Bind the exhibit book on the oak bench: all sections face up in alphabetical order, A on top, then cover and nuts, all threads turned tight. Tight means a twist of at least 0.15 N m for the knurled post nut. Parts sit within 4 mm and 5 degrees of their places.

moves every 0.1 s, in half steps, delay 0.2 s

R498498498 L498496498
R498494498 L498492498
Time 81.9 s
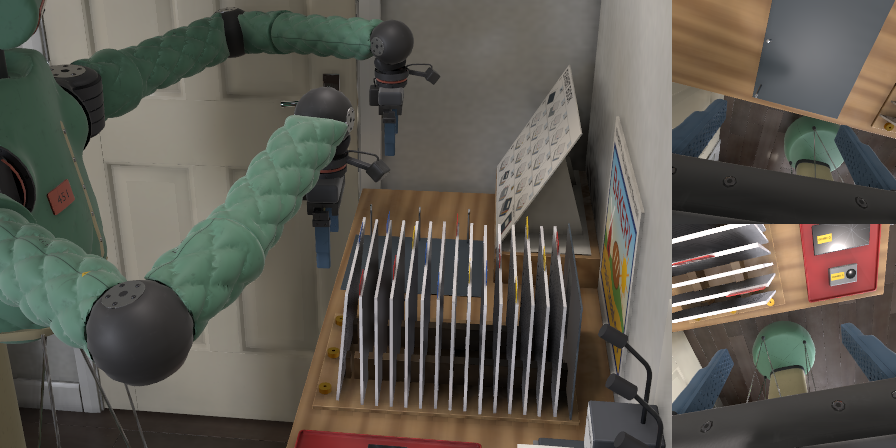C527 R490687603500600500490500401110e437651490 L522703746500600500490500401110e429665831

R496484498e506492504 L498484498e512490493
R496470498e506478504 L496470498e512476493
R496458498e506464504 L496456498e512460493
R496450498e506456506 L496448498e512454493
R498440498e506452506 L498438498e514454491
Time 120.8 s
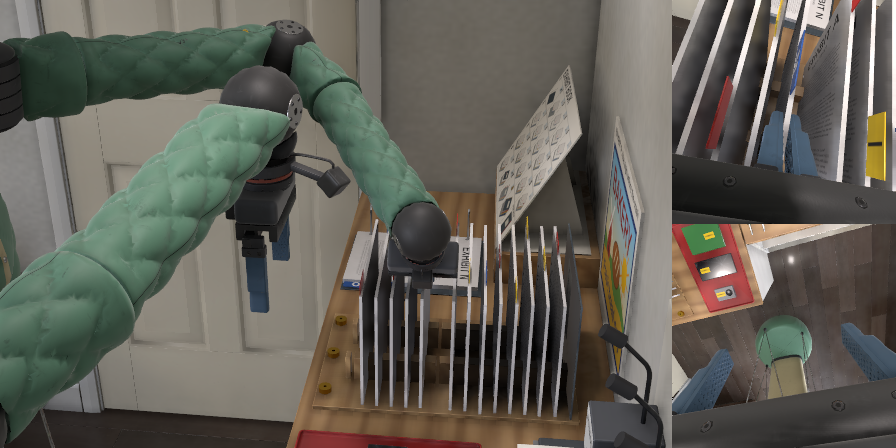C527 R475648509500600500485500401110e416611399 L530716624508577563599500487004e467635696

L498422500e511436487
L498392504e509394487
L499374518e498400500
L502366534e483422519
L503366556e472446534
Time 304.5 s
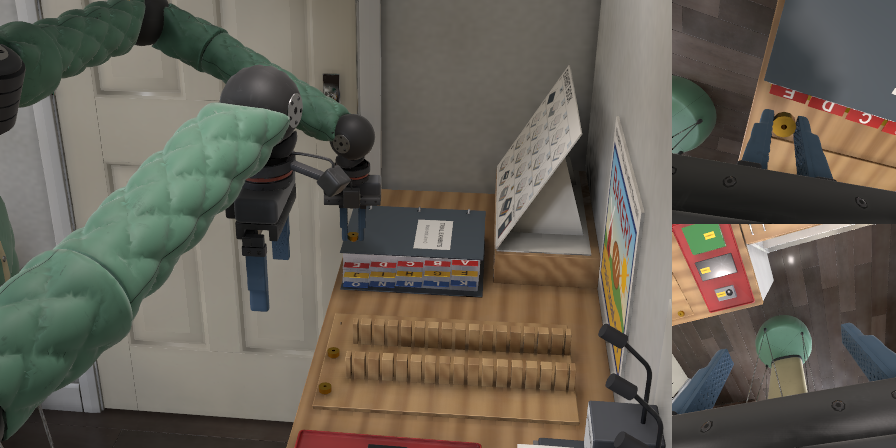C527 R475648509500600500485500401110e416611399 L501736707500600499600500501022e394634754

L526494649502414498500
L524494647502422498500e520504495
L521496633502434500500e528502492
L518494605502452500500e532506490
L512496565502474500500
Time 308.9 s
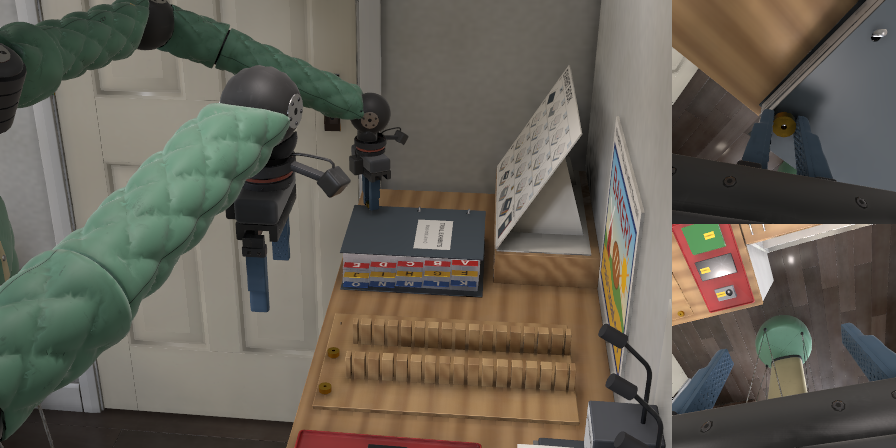C527 R475648509500600500485500401110e416611399 L511746759500600500528500404022e395636754

L500498498502614500500
L498498498500618500500
L498498498500618500500
L498498498500616500500
L498498498500616500500
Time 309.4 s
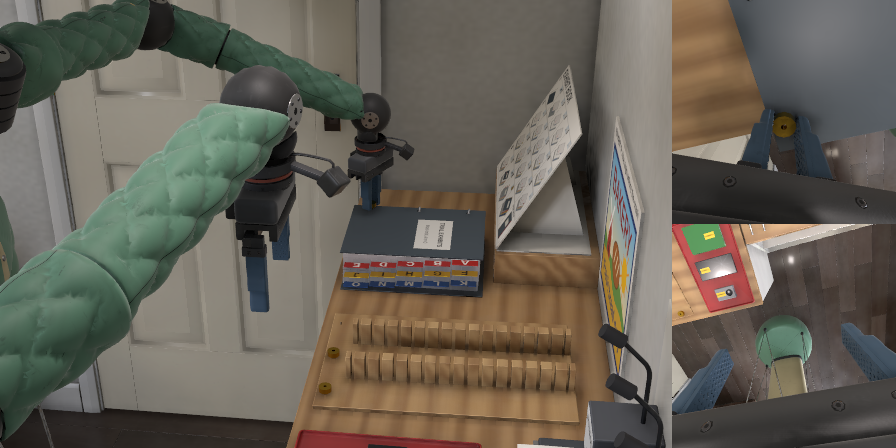C527 R475648509500600500485500401110e416611399 L511746759500600500433500426022e396636754

L498498498500618500500e520502493
L498498498500616500500
L498498498502614500500
L498498498500614500500
L498498498500604500500
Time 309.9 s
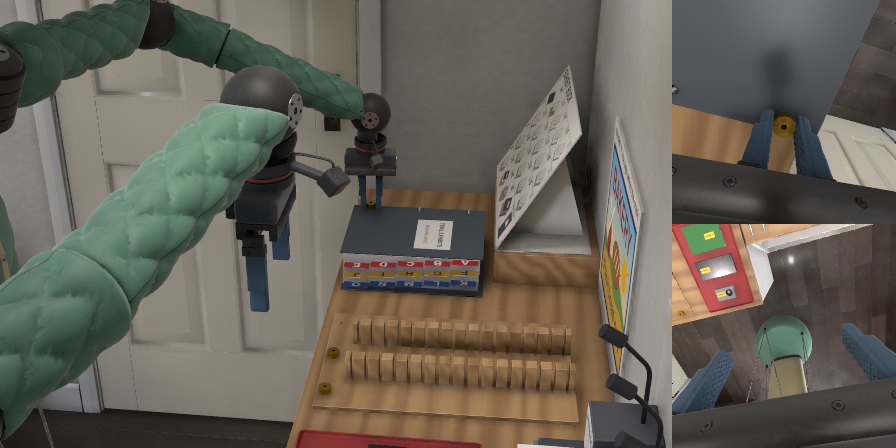C527 R475648509500600500485500401110e416611399 L511746759500600500402500519022e396635754

L498498498500580500510
L498498498500520500500
L498498498500454500500
L498496498500412500500
L498494498502392498500
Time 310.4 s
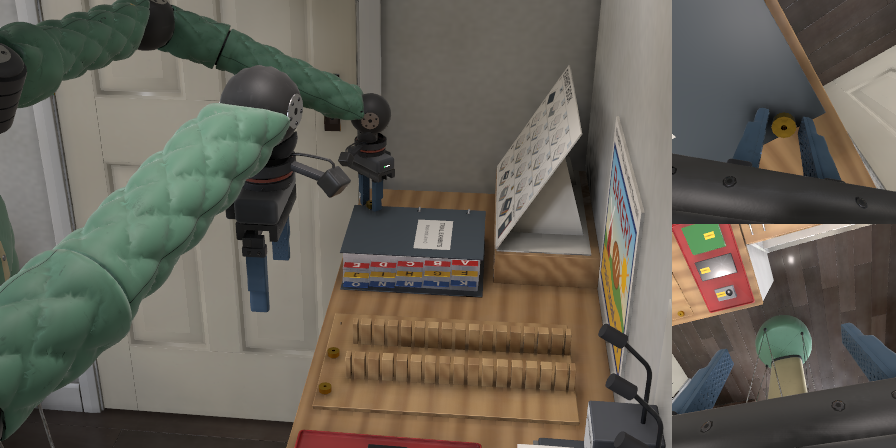C527 R475648509500600500485500401110e416611399 L511746759500600500438500578032e396636754

L498494498502386500500e518502493
L498496498500384500500
L500494498500386500500
L496498500500386500500
L498496500500386500500
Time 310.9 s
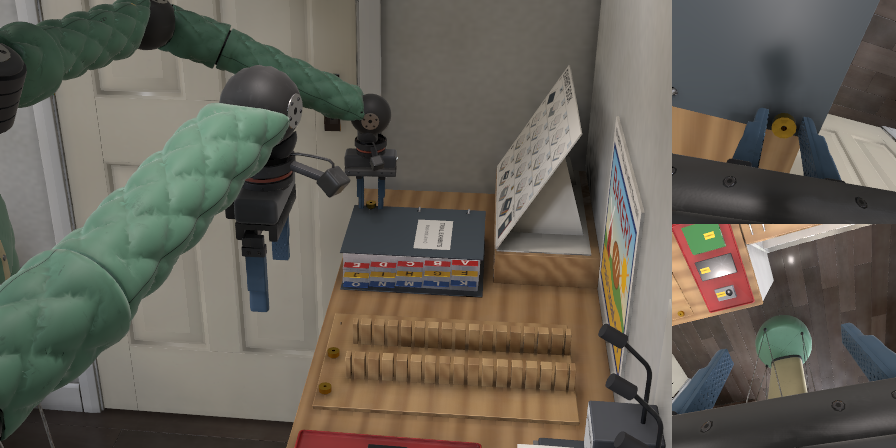C527 R475648509500600500485500401110e416611398 L511746759500600500400500500032e396636754

L498496498500384500500
L498494498500386500500
L496496498500386498500e518502495
L496496498500386500500
L500494498500386500500
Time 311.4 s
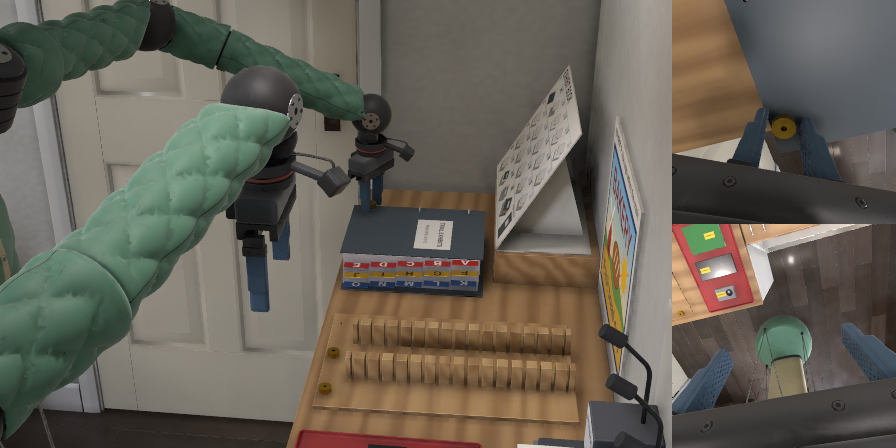C527 R475648509500600500485500401110e416611399 L511746759500600500448500415032e396636754

L498496498500384500500
L498496498500386500500
L498496498500384500500
L498496498500384500500
L496496498500382500500
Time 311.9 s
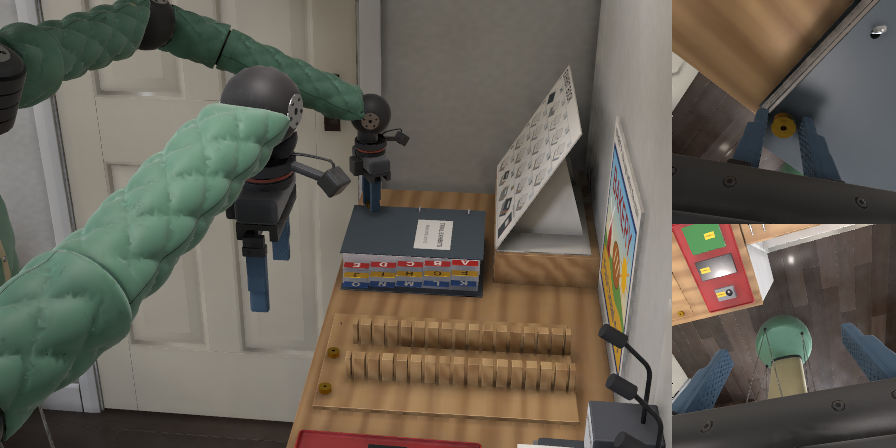C527 R475648509500600500485500401110e416611399 L511746759500600500544500410032e396636754

L496494498500386500500e518500493
L498496498502386500500
L500494498502386500500
L496498498500386500500
L498496500500388498500
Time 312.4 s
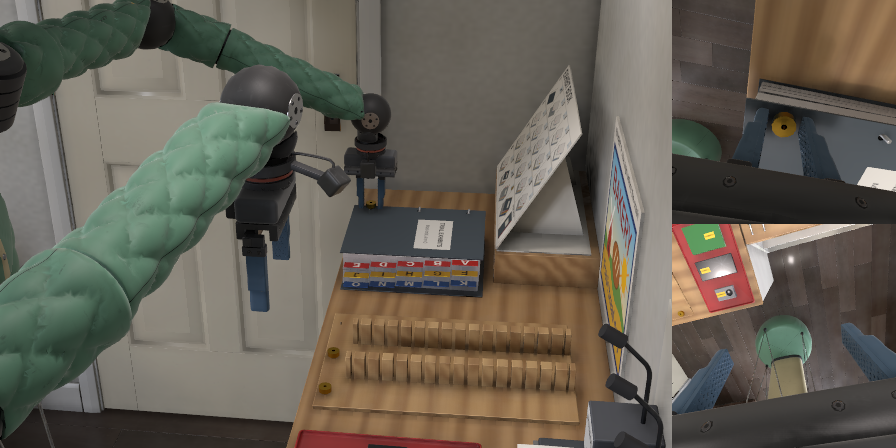C527 R475647509500600500485500401110e416611398 L511746759500600500600500491032e396635753

L498496500500396498500
L498496498500412500500
L496494498500444500500
hold
hold
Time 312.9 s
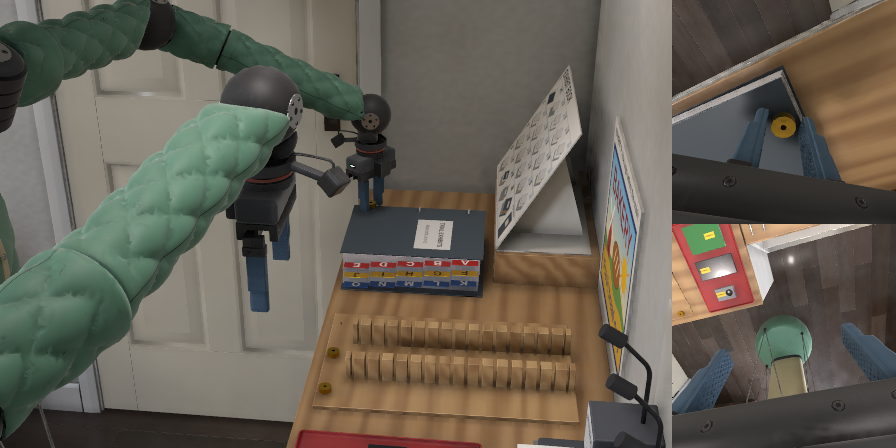C527 R475648509500600500485500401110e416611399 L511746759500600500567500575032e396636754

hold
L498496498500534500468
L498496498500570500500
L498496498500596500500e520502493
L498496498500608500500
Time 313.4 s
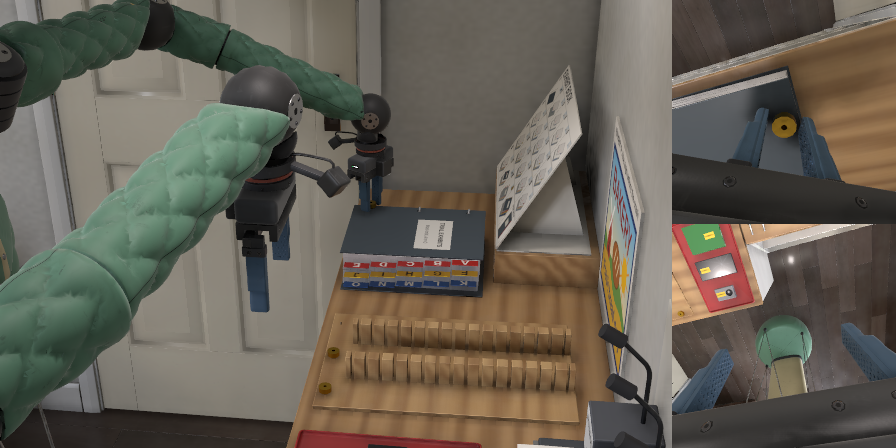C527 R475648509500600500485500401110e416611398 L511746759500600500566500576032e396636754

L498496498500612500500
L498496498500614500500
L498496498500618500500
L498496498500616500500
L498496498500614500500
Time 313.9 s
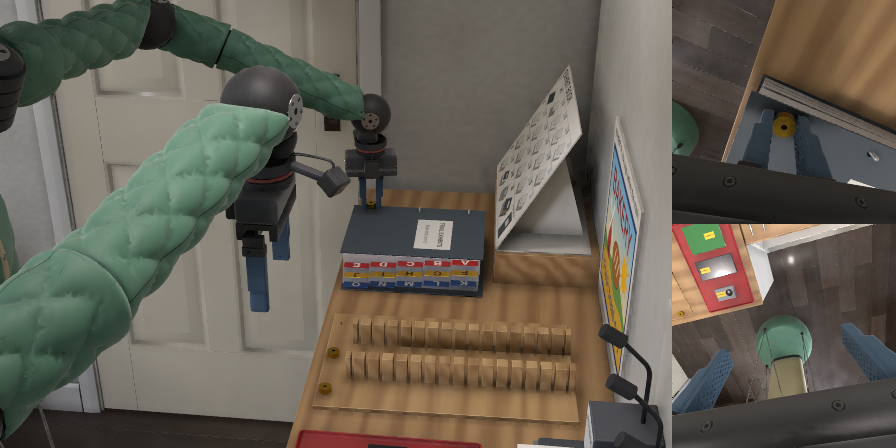C527 R475648509500600500485500401110e416611399 L511746759500600500600500493021e396635754

L500496498500616500500
L500496498500614500500e520504493
L500496498500616500500
L500496498500616500500
L500496498500616500500
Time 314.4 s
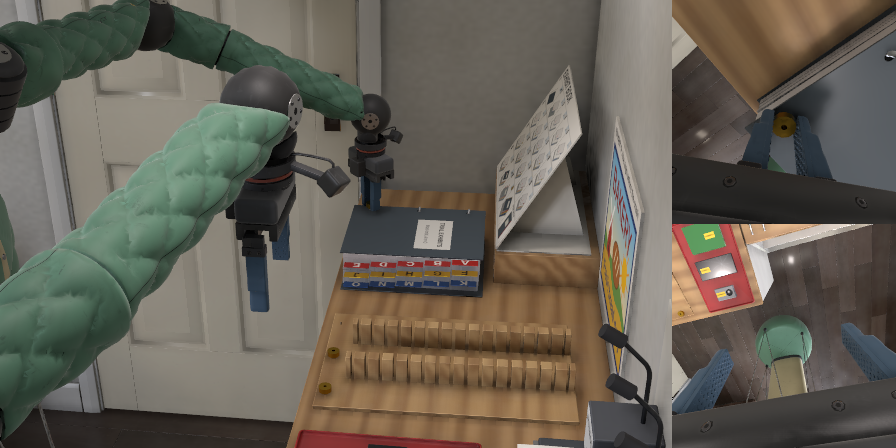C527 R475648509500600500485500401110e416611399 L511746759500600500546500411021e396636754

L500496498500616500500
L500496498500614500500
L500496498500614500500
L500496498500616500500e518502493
L500496498500616500500
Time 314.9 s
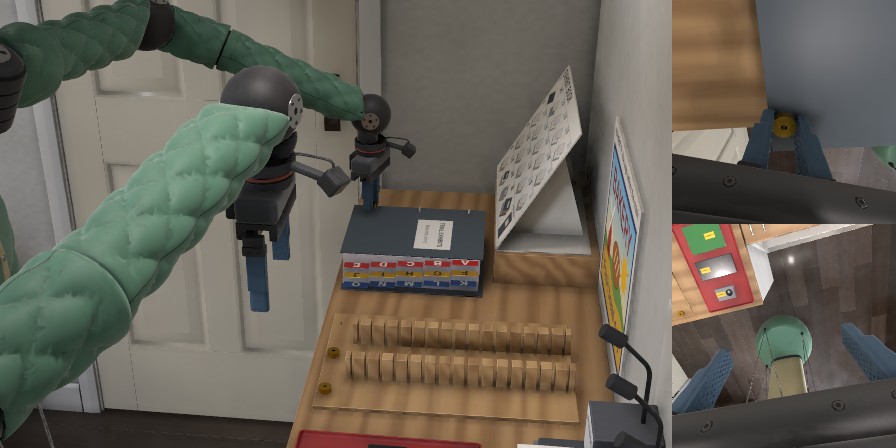C527 R475648509500600500485500401110e416611399 L511746759500600500448500414021e396636754

L500496498500614500500
L500496498498616500500
L498496498500618500500
L498496498500614500500
L498496498500614500500
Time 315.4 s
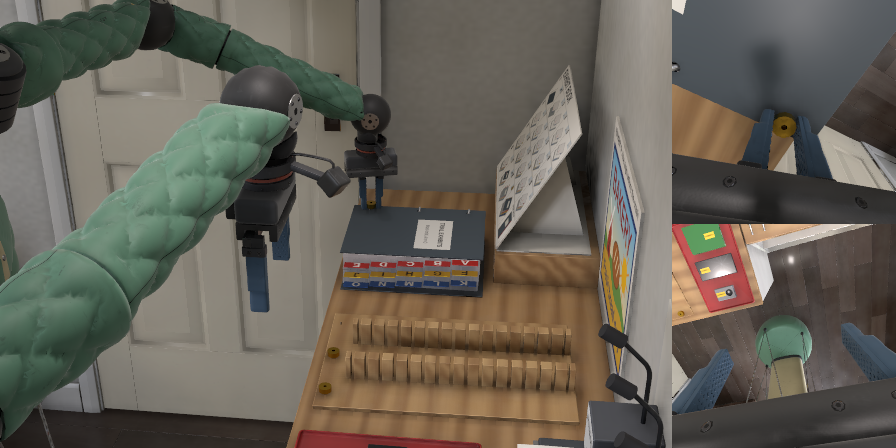C527 R475648509500600500485500401110e416611399 L511746759500600500400500499021e396636754

L498496496500604500500
L498496496500582500511
L498496498500522500500e520502493
L498496498500454500500
L500494498500408498500
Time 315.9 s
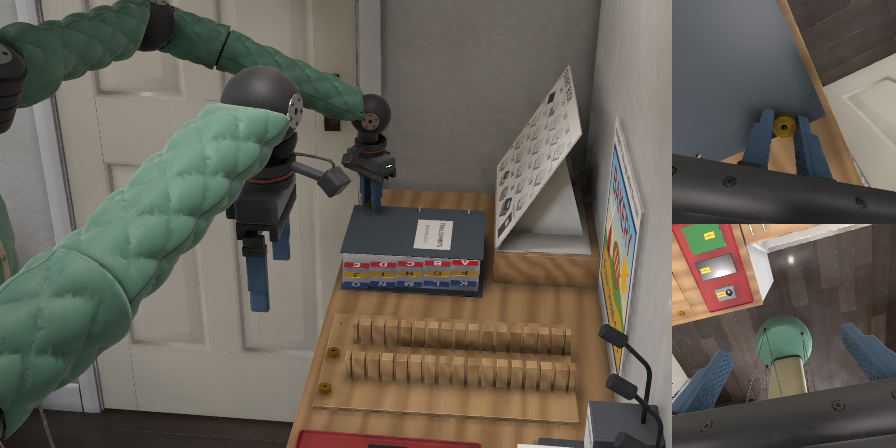C527 R475648509500600500485500401110e416611399 L511746759500600500439500579023e396636754

L496496498500392500500
L496496500500386500500
L498496500500386500500
L498496498500386500500
L498496498500384500500
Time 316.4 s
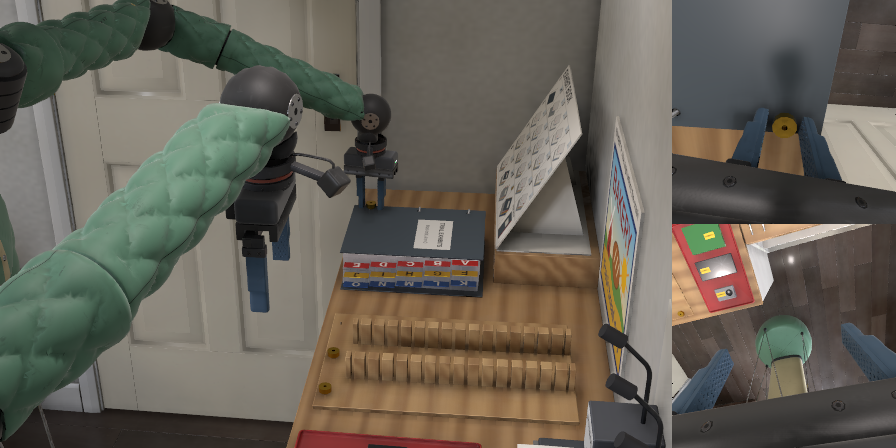C527 R475648509500600500485500401110e416611399 L511746759500600500402500520032e396636754

L498496498500386500500e520502493
L498496498500384500500
L498492498500386500500
L496496498500384500500
L498496498500384500500
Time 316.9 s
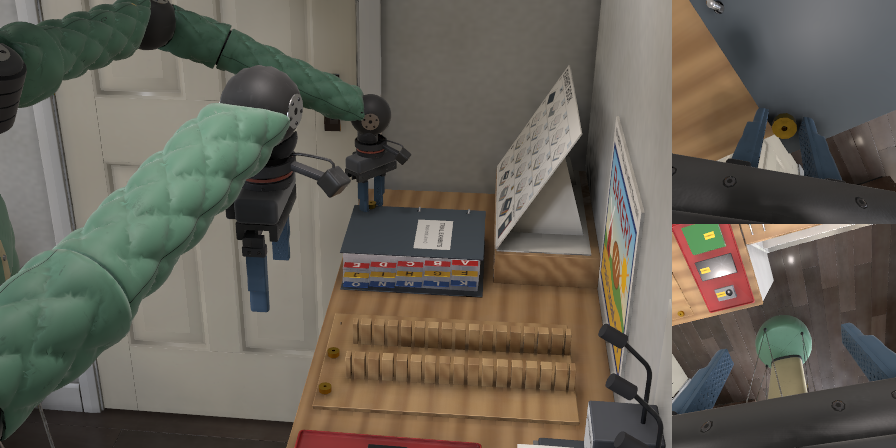C527 R475648509500600500485500401110e416611399 L511746759500600500431500428032e396635754

L498496498500386500500
L498494498500386500500
L496496498500384500500
L498496498500386500500e520504493
L498496498500386500500
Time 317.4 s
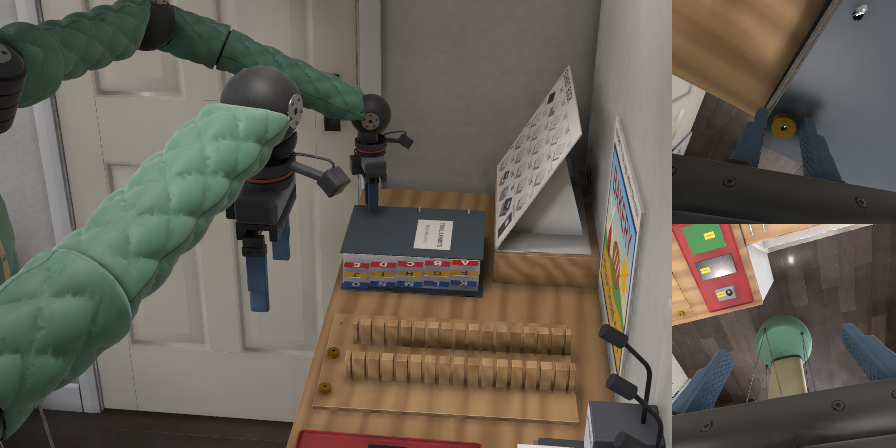C527 R475648509500600500485500401110e416611399 L511746759500600500526500404032e396636754

L500494498500384500500
L496496498500386500500
L496496498500386500500
L498494498502384500500
L498494498502386500500e518502493
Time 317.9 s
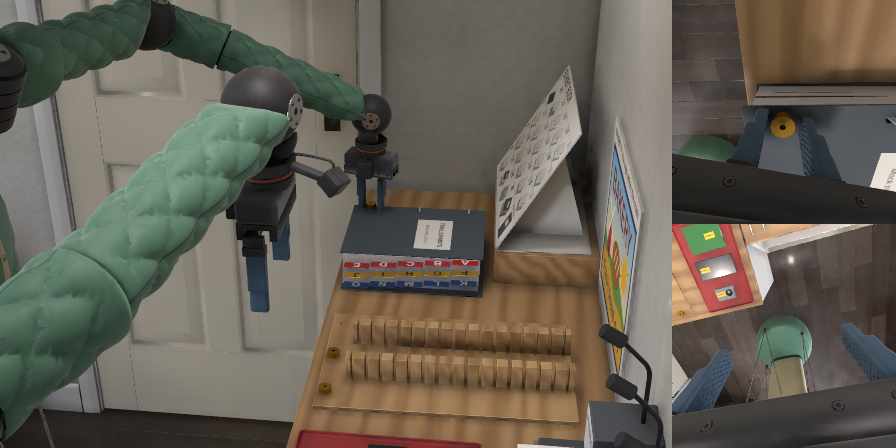C527 R475648509500600500485500401110e416611399 L511746759500600500596500471032e396636754

L498496498500386498500
L498494500500396498500
L498496498500414500500
L498496498500448500500
L498496498500480500500
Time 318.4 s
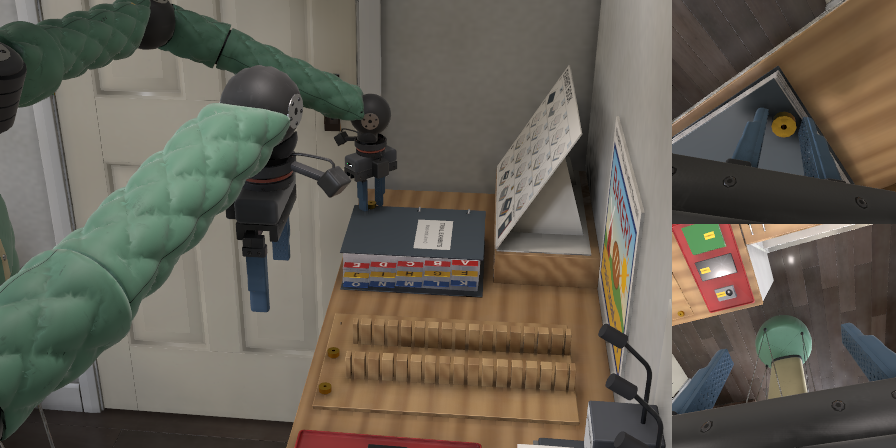C527 R475648509500600500485500401110e416611399 L511746759500600500577500564032e396635754

hold
hold
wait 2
L496496498
hold
hold
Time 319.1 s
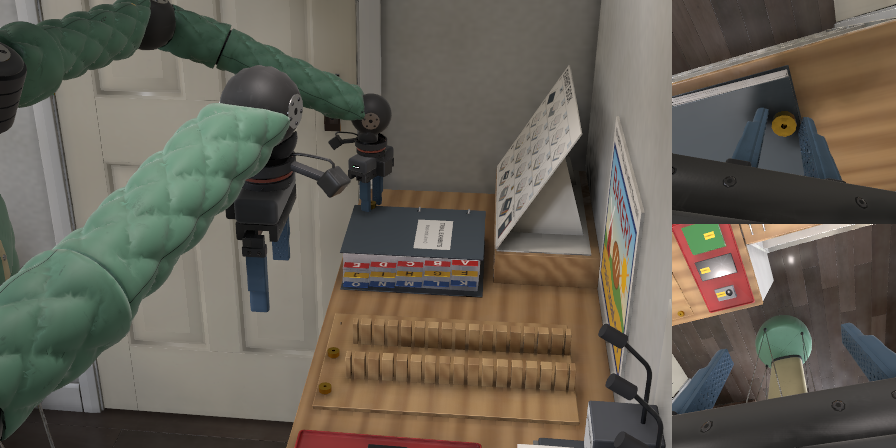C527 R475648509500600500485500401110e416611399 L511746759500600500560500580032e396636754

hold
L498496498500534500468
L498496498500568500500
L496496498500596500500
L496494498500606500500
L496494498500614500500e518504495
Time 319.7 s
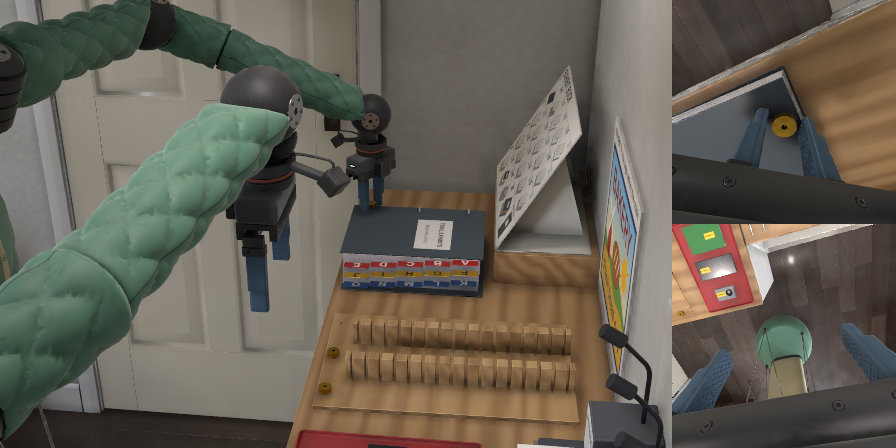C527 R475648509500600500485500401110e416611399 L511746759500600500576500565022e396636754

L498494498500616500500
L498494498500620500500
L498494498500616500500
L498494498500616500500
L498494498500616500500
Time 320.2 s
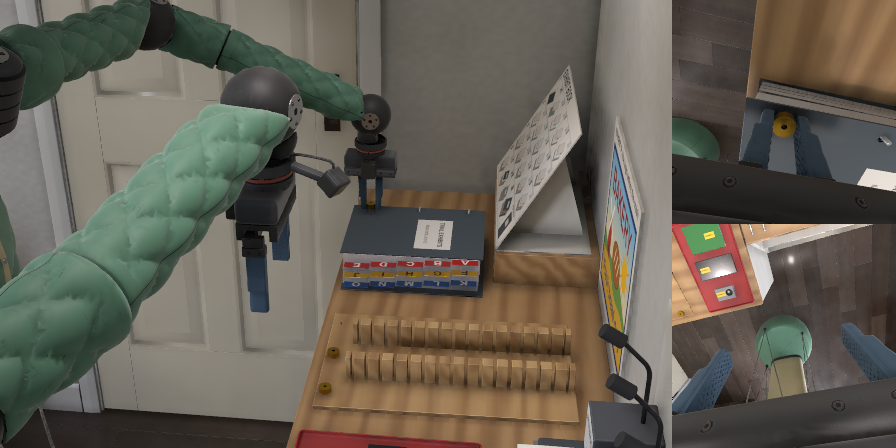C527 R475648509500600500485500401110e416612399 L511746759500600500596500473021e396636754

L498494498500616500500e520504493
L498494498500614500500
L498494498500616500500
L498494498500616500500
L498494498500614500500
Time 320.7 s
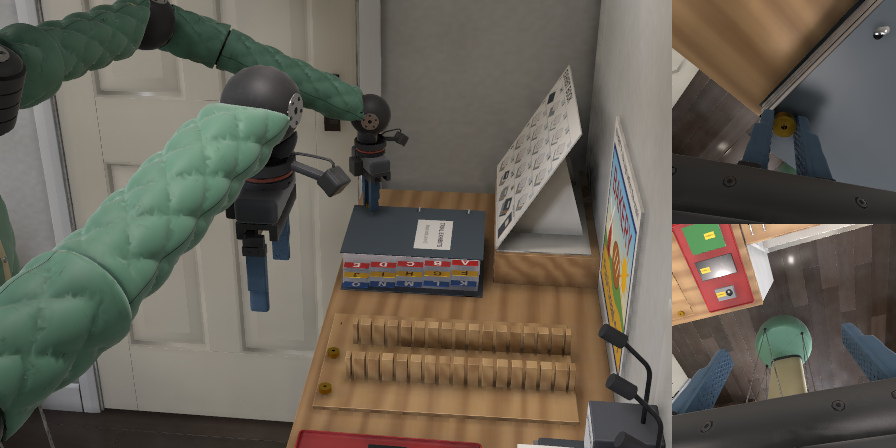C527 R475648509500600500485500401110e416612399 L511746759500600500527500404021e396635754

L498494498500616500500
L498494498500614500500e520504493
L498494496500618500500
L498494496500614500500
L498494496500614500500
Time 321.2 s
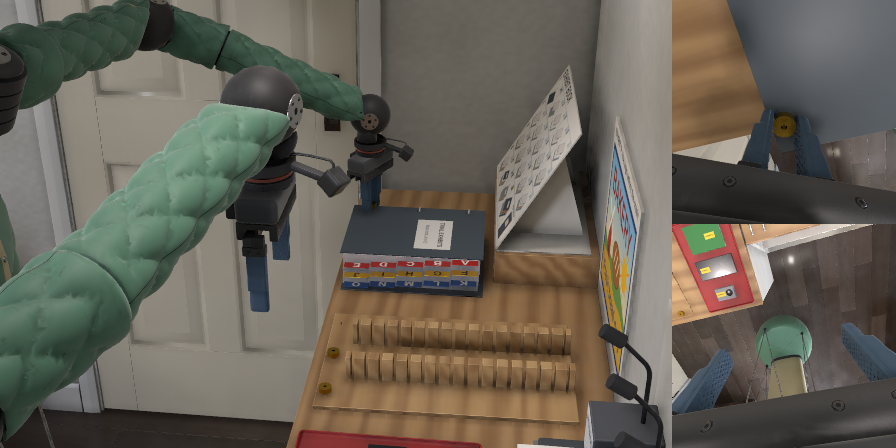C527 R475648509500600500485500401110e416612399 L511747759500600500432500427021e395636754

L498494496500616500500
L498494496500614500500
L498494496500614500500
L498494496500614500500e522504493
L496494496500606500500
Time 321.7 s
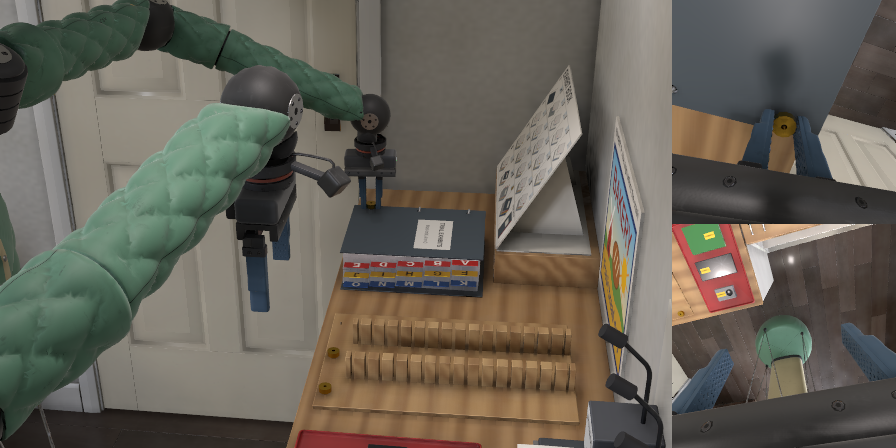C527 R475648509500600500485500401110e416611398 L511747759500600500402500519021e395636754

L496494496502584500511
L496494496500518500500
L496494496500454500500
L498496500500410500500
L498498500500392500500
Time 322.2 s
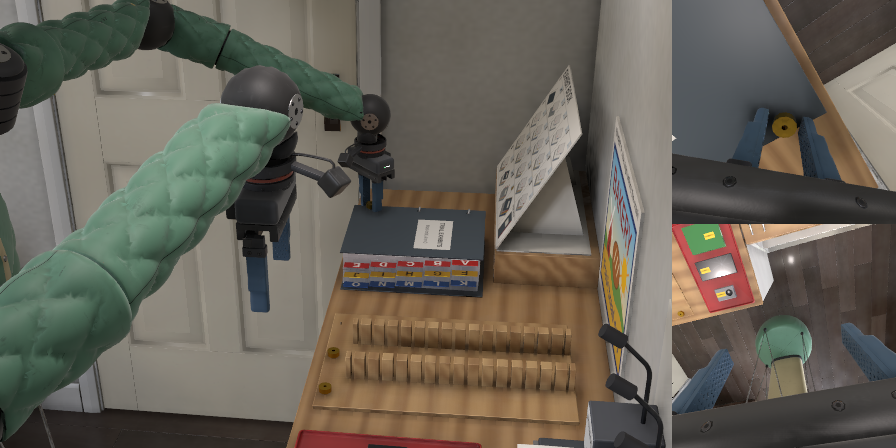C527 R475648509500600500485500401110e416611398 L511746759500600500439500579032e395636754

L498498500500386500500
L498496498500384500500
L498494498500382500500e520504493
L498494498500384500500
L498494498500382500500
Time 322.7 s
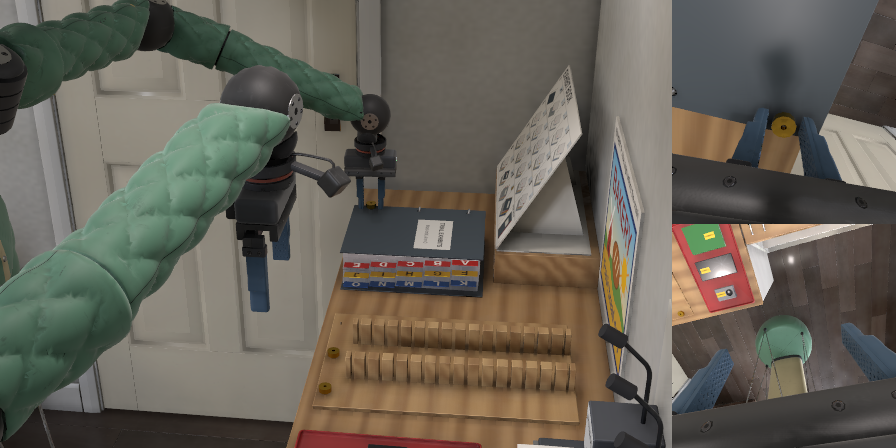C527 R475648509500600500485500401110e416611399 L511747759500600500400500500032e395636754

L496498498500386500500
L498496498500386500500
L498496498500384500500
L498496498500384500500e520502493
L496496500500384500500
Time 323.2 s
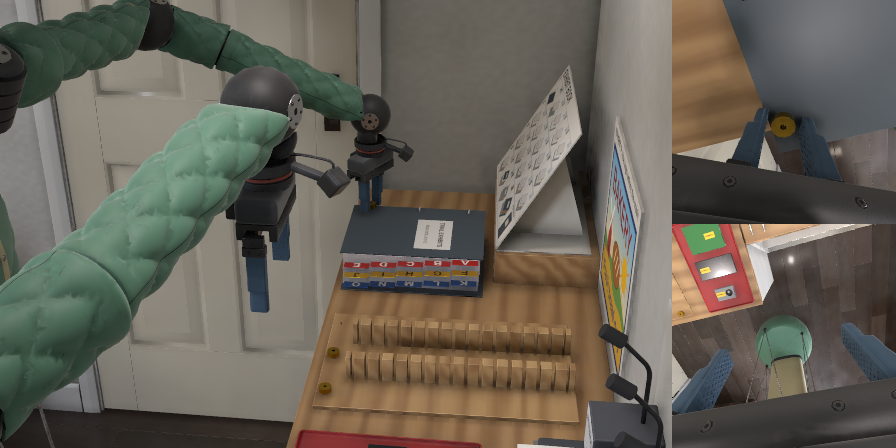C527 R475648509500600500485500401110e416611399 L511746759500600500438500421032e396636754

L498492498500386498500
L496494498500386500500
L498496498500384500500
L498496498500384500500
L498496498500386500500
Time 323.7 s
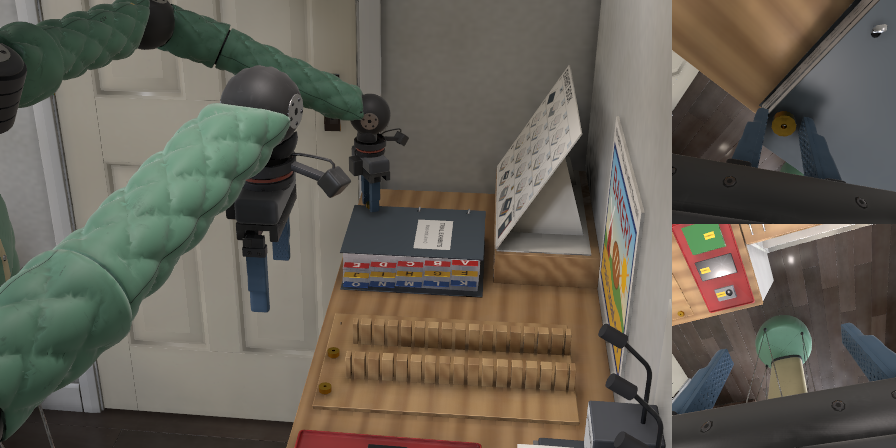C527 R475648509500600500485500401110e416611399 L511746759500600500545500410032e396635754

L498496498500384500500
L498496498500384500500e520502493
L498494498500384498500
L498492498502384498500
L496496498500386500500
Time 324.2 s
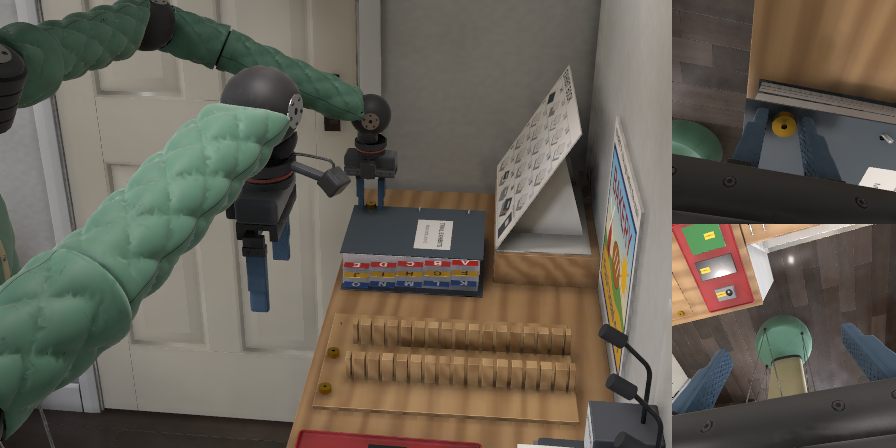C527 R475648509500600500485500401110e416611399 L511747759500600500600500491032e396636754

L498496498500396500500
L498496500500414500500
L498496498500446500500
hold
hold
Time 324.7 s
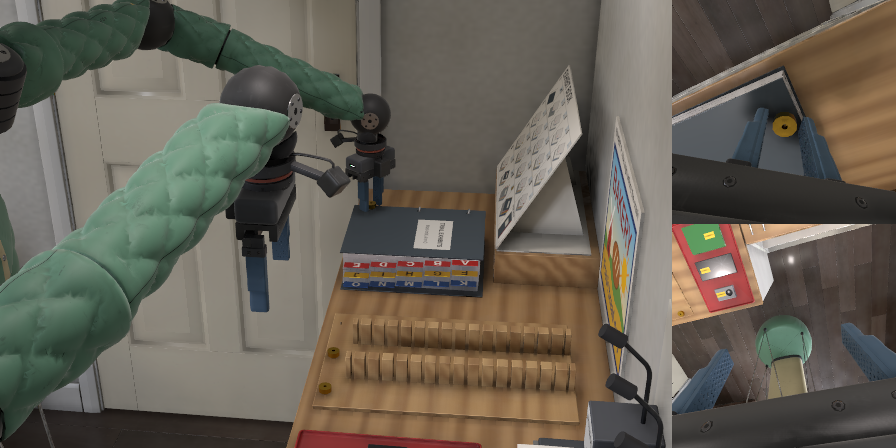C527 R475648509500600500485500401110e416611399 L511746759500600500567500575032e396636754

hold
L498496498500534500468
L498496500500568500500
L498496500500596500500
L496496498502608500500e518502495
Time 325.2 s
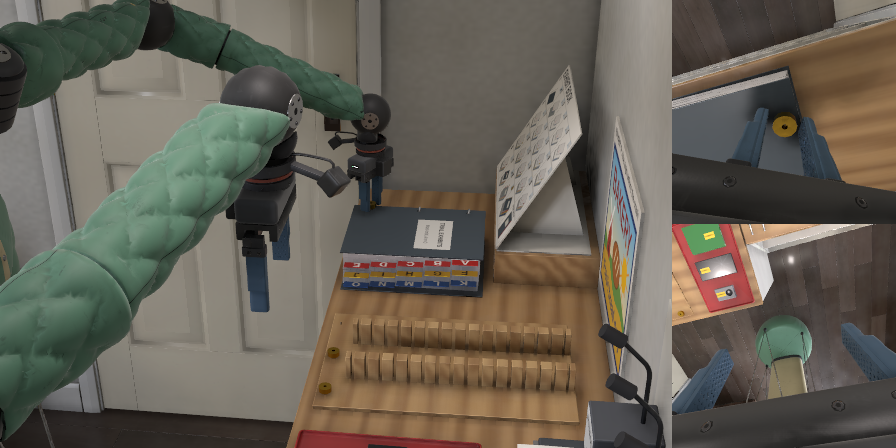C527 R475648509500600500485500401110e416611399 L511746759500600500565500576032e396636754

L498496498500614500500
L498496498500620500500
L498496498500622500500
L498496498500616500500
L498496498500616500500
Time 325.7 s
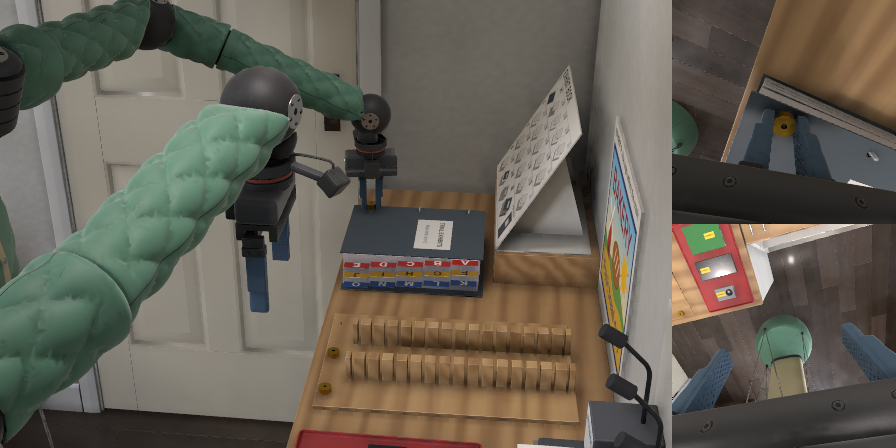C527 R475648509500600500485500401110e416612399 L511746759500600500600500493020e396636754

L498496498500616500500
L498496498500616500500e520504493
L498496498500616500500
L498496498500614500500
L498496498500614500500
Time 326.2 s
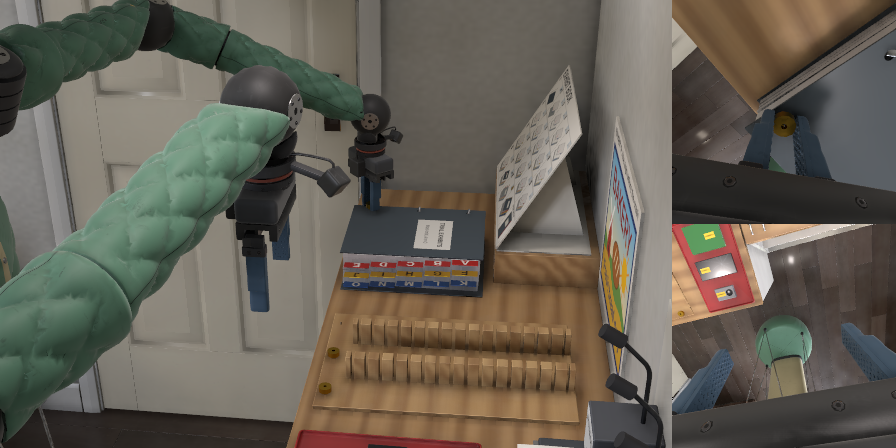C527 R475648509500600500485500401110e416612399 L511746759500600500546500411020e396636754

L498496498500614500500
L498496498500616500500
L498496498500614500500e520504493
L498496498500614500500
L498496498500614500500
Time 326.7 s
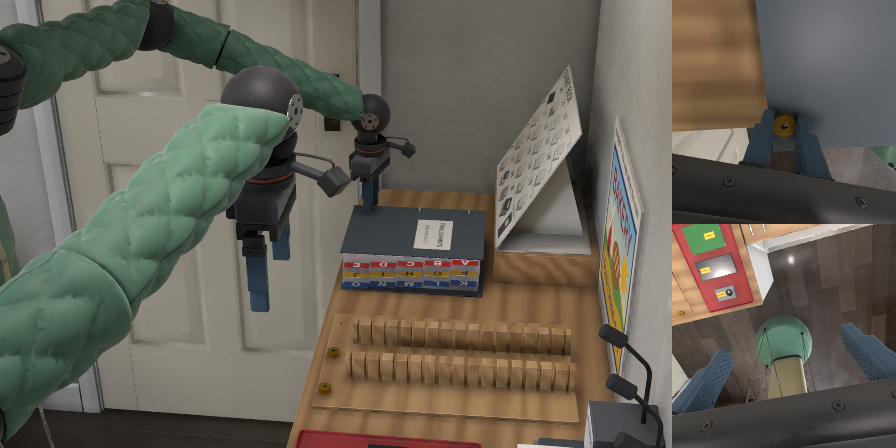C527 R475648509500600500485500401110e416612399 L511746759500600500448500414020e395636754

L498496498500614500500
L498496496500616500500
L498496496500616500500
L498496496500616500500
L498496496500614500500e520504493
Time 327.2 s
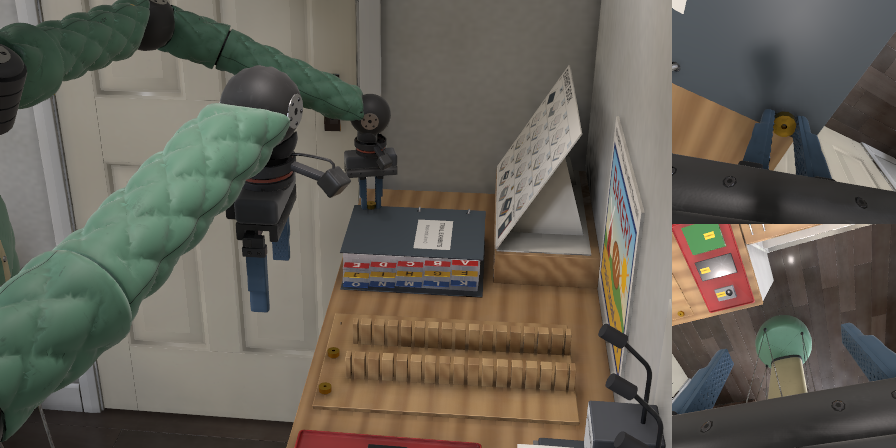C527 R475648509500600500485500401110e416612399 L511746759500600500400500499020e395636754

L498496496500602500500
L498496496500582500512
L496496498500518500500
L496496498500456500500
L498494498500410500500
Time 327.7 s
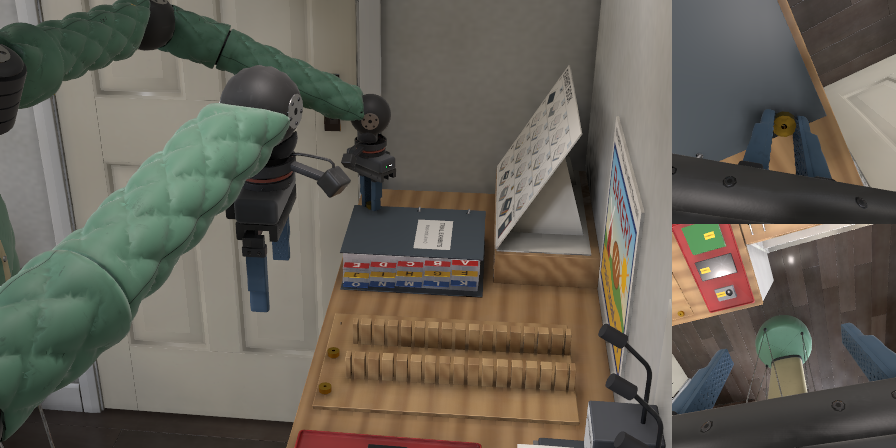C527 R475648509500600500485500401110e416612399 L511747759500600500438500579020e396636754

L498494498500392500500
L498496498500386500500
L496496498500384500500e520502493
L498496498500386500500
L498494500500384500500
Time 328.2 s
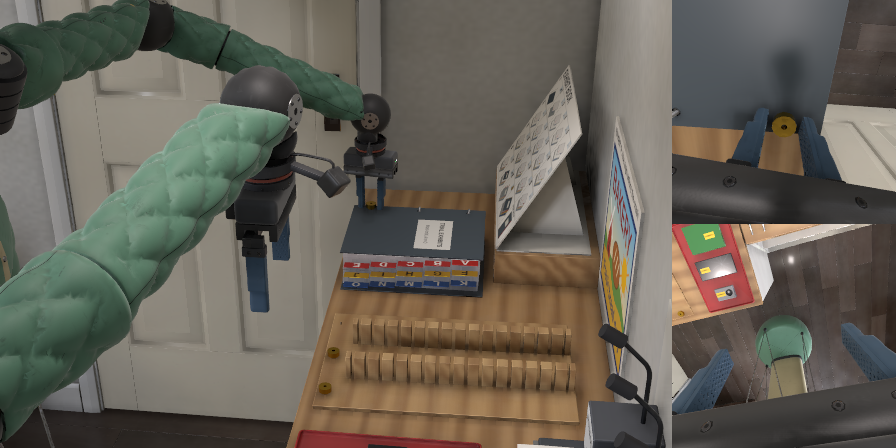C527 R475648509500600500485500401110e416612399 L511746759500600500402500520032e395636754

L498498498500384500500
L498494498500384500500
L498496498500386500500
L496496500500384500500
L498496498500384500500
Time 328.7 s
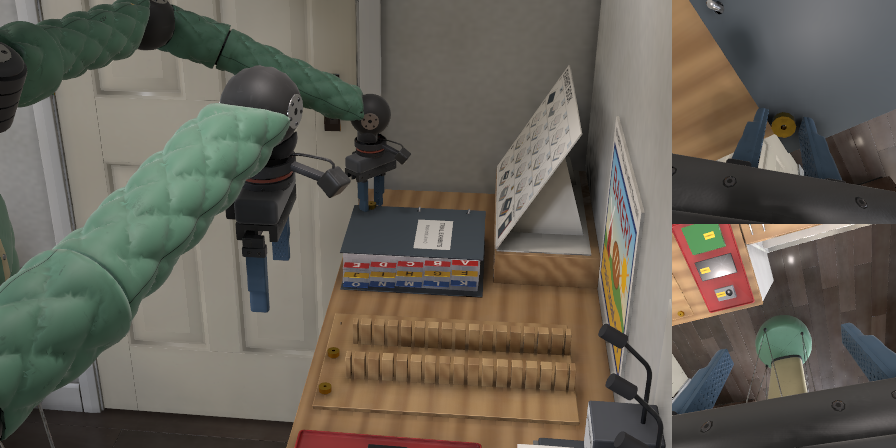C527 R475648509500600500485500401110e416611398 L511746759500600500431500428032e396636754

L498494498500386500500e520502493
L498494498500384500500
L498494498500386500500
L496498498500386500500
L498496498500384500500
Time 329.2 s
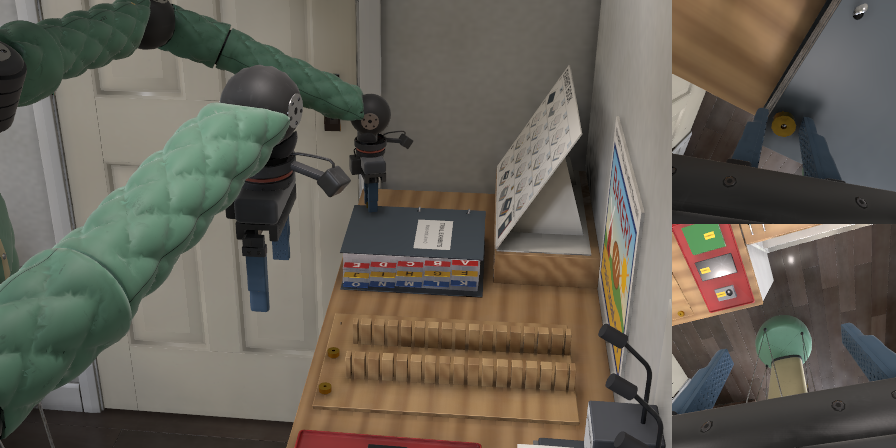C527 R475648509500600500485500401110e416611398 L511746759500600500526500403032e396635754

L498496500500384500500
L498496498500386500500
L498494498500384500500
L498494498500384500500e518502495
L498494498502384500500
